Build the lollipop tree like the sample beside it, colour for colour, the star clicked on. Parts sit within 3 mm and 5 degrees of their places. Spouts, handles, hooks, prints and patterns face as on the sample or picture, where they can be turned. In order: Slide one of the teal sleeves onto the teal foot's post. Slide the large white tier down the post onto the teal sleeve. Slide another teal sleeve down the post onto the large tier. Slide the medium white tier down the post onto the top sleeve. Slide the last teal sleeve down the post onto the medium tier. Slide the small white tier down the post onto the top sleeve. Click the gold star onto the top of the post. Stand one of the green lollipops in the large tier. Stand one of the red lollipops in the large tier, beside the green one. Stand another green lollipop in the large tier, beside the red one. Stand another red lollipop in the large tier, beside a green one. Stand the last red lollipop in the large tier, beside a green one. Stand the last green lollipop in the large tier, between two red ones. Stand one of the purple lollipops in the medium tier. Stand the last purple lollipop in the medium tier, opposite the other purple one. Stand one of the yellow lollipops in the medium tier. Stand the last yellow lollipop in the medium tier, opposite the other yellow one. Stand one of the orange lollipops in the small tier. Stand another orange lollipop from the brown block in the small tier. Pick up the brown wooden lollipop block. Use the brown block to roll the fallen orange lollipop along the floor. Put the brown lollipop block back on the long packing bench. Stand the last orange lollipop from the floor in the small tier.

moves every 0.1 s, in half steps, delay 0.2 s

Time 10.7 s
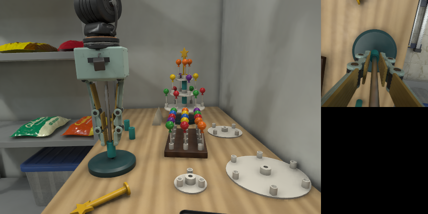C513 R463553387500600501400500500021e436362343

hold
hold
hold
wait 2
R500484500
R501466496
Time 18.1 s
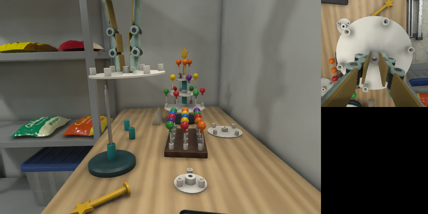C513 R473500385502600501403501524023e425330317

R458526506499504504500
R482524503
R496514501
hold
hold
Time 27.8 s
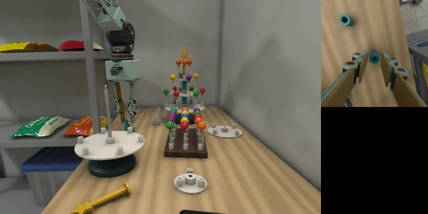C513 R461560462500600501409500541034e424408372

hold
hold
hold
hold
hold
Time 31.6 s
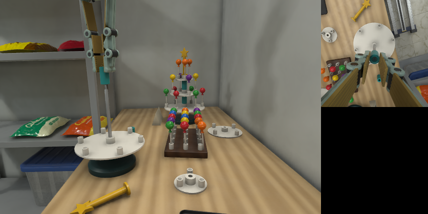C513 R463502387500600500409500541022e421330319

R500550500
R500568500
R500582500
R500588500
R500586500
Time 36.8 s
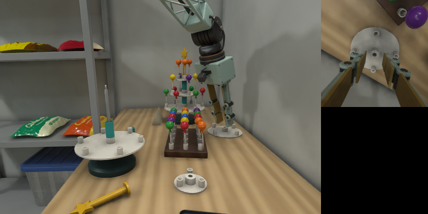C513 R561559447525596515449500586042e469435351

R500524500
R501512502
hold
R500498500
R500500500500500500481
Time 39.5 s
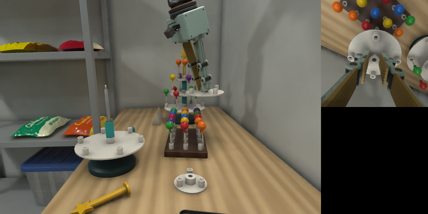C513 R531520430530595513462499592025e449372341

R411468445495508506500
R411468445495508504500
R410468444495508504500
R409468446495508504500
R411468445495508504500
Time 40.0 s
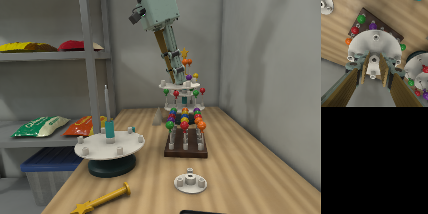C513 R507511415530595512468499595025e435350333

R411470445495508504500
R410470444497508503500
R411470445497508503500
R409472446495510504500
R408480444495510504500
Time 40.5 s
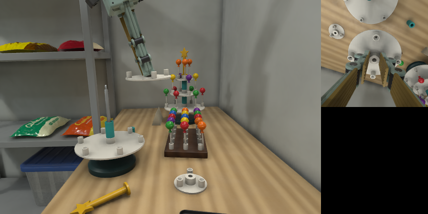C513 R486504402530595510473498596025e423337326

R412488445495510504500
R425504453497508503500
R442520465497508503500
R467530481
R487526491497504503500
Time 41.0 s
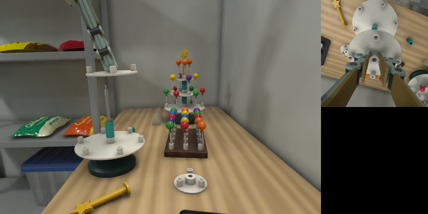C513 R462501387531595507481499598025e408325319

R497516497
hold
hold
hold
R502510501
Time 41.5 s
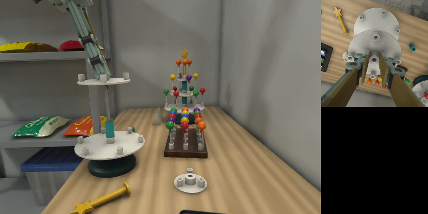C513 R460505386529595505483500599025e408327322

R502520501
R502528501
R500530500
R500536500502500499500
R500546500
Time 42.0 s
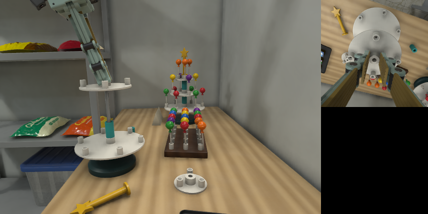C513 R461510386529595505483500599025e410330325

R500562500
R500574500
R500568500
R498552501
R500534500
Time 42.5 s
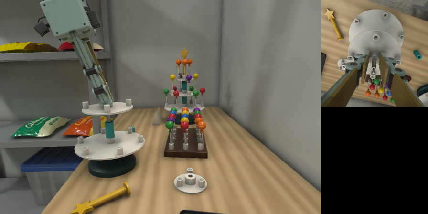C513 R461525386529595505483500599025e413338332

R500522500500500500517
R500510500
hold
hold
hold
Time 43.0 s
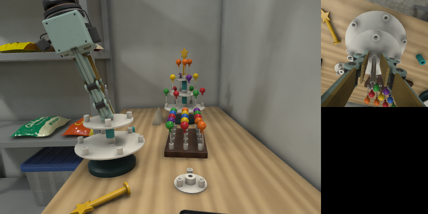C513 R461532386530595505483500599042e415344338

hold
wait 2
R500482500
R504464501500498500500
R524454503496494499500
R549456510489490499500
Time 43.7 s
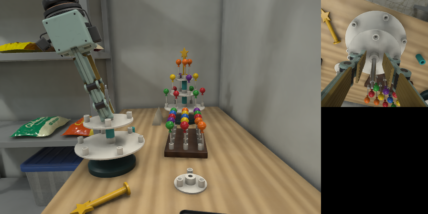C513 R461530387530595505483500599042e415341336

R565472529486488502500
R569492550487488504500
R560514574488486508500
R534524592490484509500
R508528604493484511500
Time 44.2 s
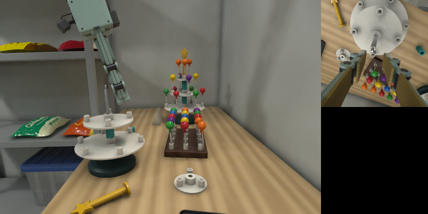C513 R473522392528596500474508596042e420343334

R490530607497484509500
R480536606499482511500
R472540602502482514500
R473558592505482515500
R478576573507482517500
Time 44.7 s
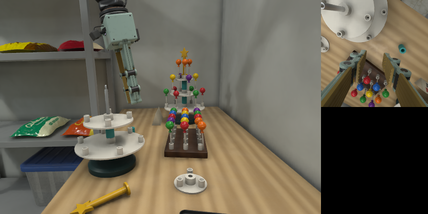C513 R474530421515599494458512590042e425366352

R483584553509482516500
R491582532508486514500
R496566514509490510500
R499544504508494506500
R499524498
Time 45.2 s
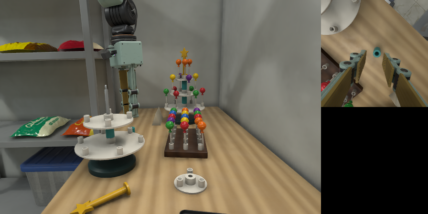C513 R470547436503600497445504584042e429384360

hold
hold
hold
hold
R502516499500498500491
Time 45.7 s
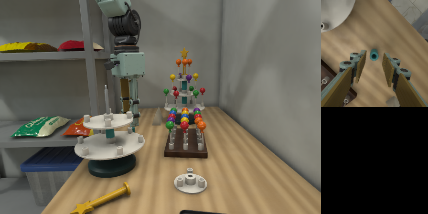C513 R470554437500600500443500582042e431387361

R502528499
R502532499
R500524500
R500514500
hold
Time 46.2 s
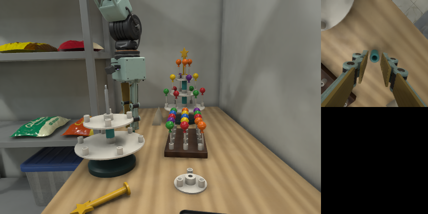C513 R470558437500600500442500582033e432391362

hold
R500498500500500500483
R500502500
hold
hold
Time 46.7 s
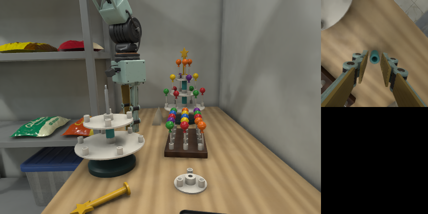C513 R470560437500600500442500582031e432392362

hold
R500502500500500500492
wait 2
R500488500
R499472498
R499446496
R498430492
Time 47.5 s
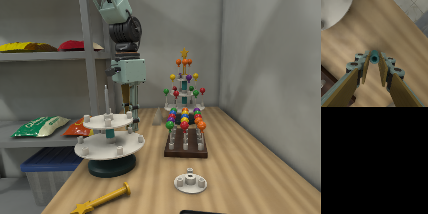C513 R470557437500600500442500582023e432390361

R496414480
R495410468
R495410456
R492412446
R490418438
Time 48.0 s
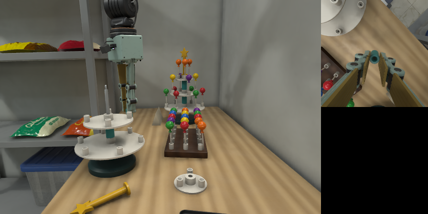C513 R469536430501600501442499582023e429370352

R489422434
R489430428
R490432424
R489434422
R487434422
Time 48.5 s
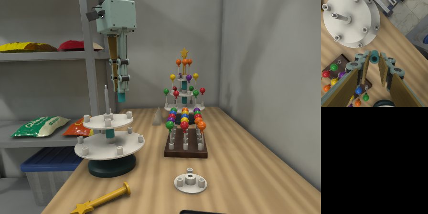C513 R466515412501600502442499582023e425348337

R487438422
R489442422
R489456430
R492472444
R495494464
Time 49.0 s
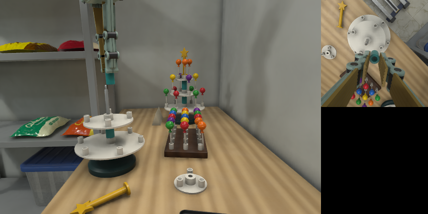C513 R463500392501600502443499582023e420330320

R498508480
hold
R499504498
hold
hold
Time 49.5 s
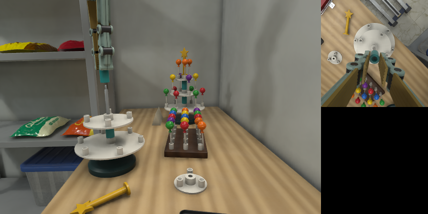C513 R462499387500600500442500582023e420329318

R502508501
R502518501
R502526501
R500526500
R500528500
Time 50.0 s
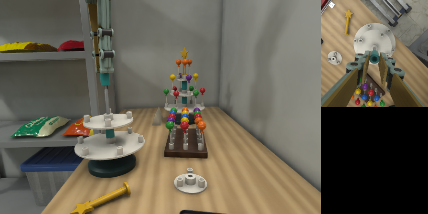C513 R463503387500600499442500582023e421331320

R500534500
R500548500
R500556500
R500554500
R499542498
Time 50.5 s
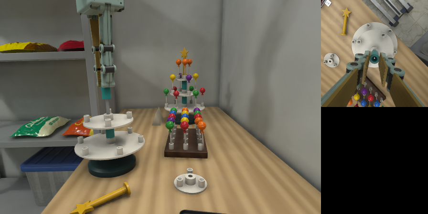C513 R463512387500600500442500582023e424335323

R499528498
R500520500502500499519
R500510500
hold
hold
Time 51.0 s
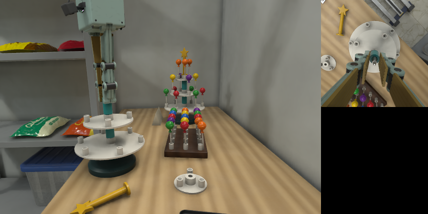C513 R463521387500600500442500582028e427341328

hold
hold
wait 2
R500482500
R505466503500498500500
R529462514500488500500
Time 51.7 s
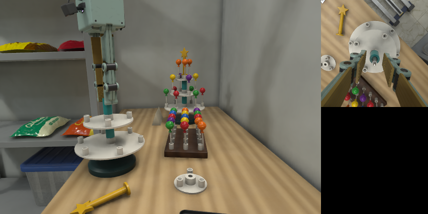C513 R463520387500600500442500582042e426340328

R557478523498474501500
R578512508498466501500
R586542480500466500500
R588562461502466499500
R584564454502466499500
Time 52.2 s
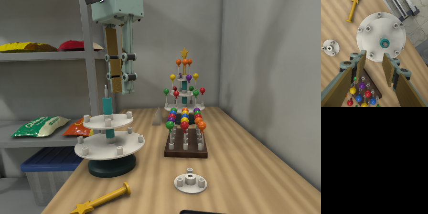C513 R478519388499600499426500567042e435344326

R579564451501468498500
R580566447501468496500
R578568447501468496500
R576570448501468498500
R571574452501466498500
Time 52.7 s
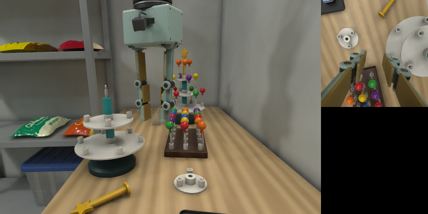C513 R499536375499600500409499541042e453356324

R565576453501466496500
R550572464501472496500
R536566475499476496500
R519550486499482496500
R507532496499490496500
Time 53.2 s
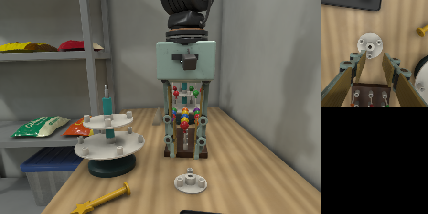C513 R515555364498600500401498514042e469371322

R501514498
hold
R500500500
R500500500502500499500
hold
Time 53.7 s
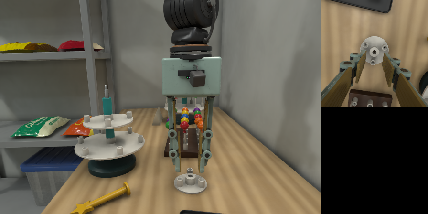C513 R516559364500600500400500510042e470374323

hold
R500514500500500500491
R502528499
R502532501
R502524499
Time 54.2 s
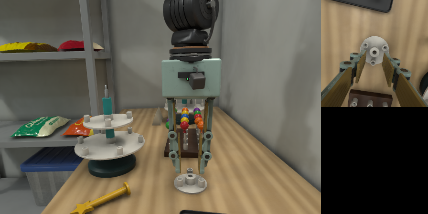C513 R516562364500600500400500510033e472376323

R500514500
hold
hold
R500498500499500498481
R500500500
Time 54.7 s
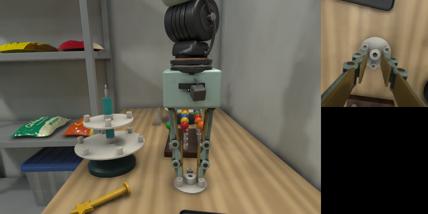C513 R516566364500600500400500510033e473379324

R500502500500500500500
hold
hold
R500502500
hold
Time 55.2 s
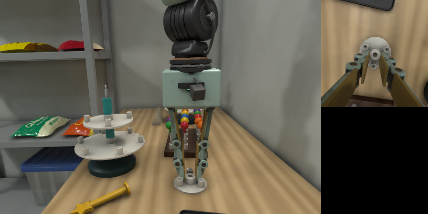C513 R516566364500600500400500510025e472378324

hold
R500488500
R500472500
R500444500500508500500
R500426500498518501500
R494408502499524502500
R489400505499526502500
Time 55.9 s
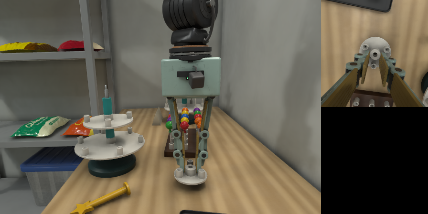C513 R516555364501600501401501516024e469370321

R480396510499528502500
R469398516499530502500
R458406521499532502500
R447412524499532502500
R436420532499530502500
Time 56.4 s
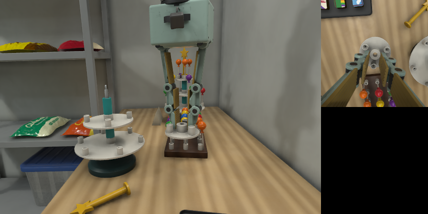C513 R511531366501600501408500539024e460354316

R427428536499528502500
R422438538499528502500
R416446540499528502500
R413450543499528502500
R413456543499528502500
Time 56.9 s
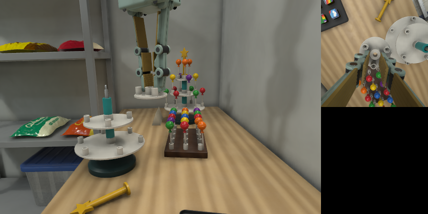C513 R490510376501600500424501565024e439337315

R412464541499530504500
R415474542501530504500
R431494533501528504500
R451510523501524504500
R475520514501516504500
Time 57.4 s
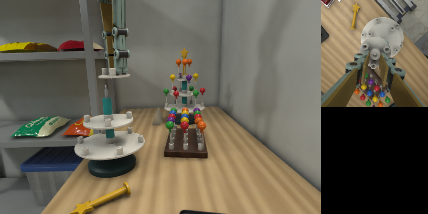C513 R470501386501600500442501582024e426331318

R489520505501510502500
R498514501
hold
R500500500
hold
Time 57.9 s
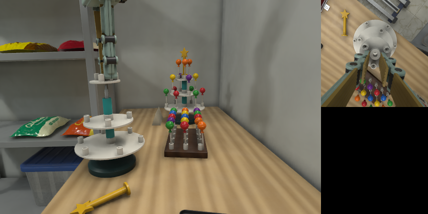C513 R465505388500600500452500588024e423333321

R500502500
R500510500
R502518499
R502524499
R502526499
R500528500
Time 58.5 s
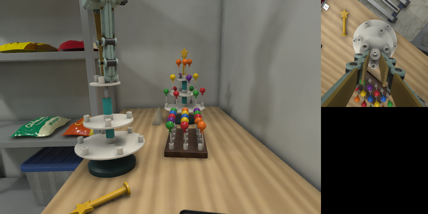C513 R465508388500600500452500588024e424335323

R500528500
R500524500
R500518500500500500517
R500510500
hold
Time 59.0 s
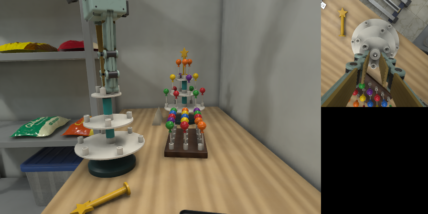C513 R465515388500600500452500588024e426338326

hold
hold
hold
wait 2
R501482502
R500464500502500499484
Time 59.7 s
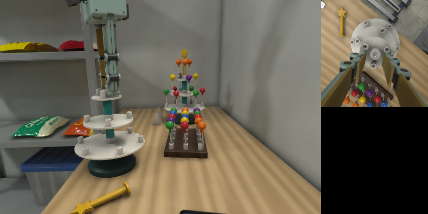C513 R465516388500600500452500588042e426338326

R501454489513502494500
R503458476524504489500
R506470450529506485500
R510486428530508483500
R514506408526512482500
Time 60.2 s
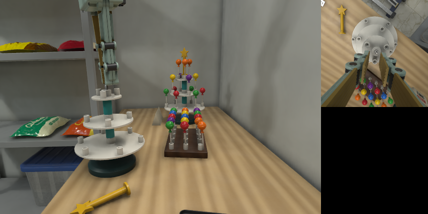C513 R466507385506599511454493588026e422327314

R516522399520512482500
R513542404515510479500
R513560412513508479500
R520576419506506477500
R514584442503504476500
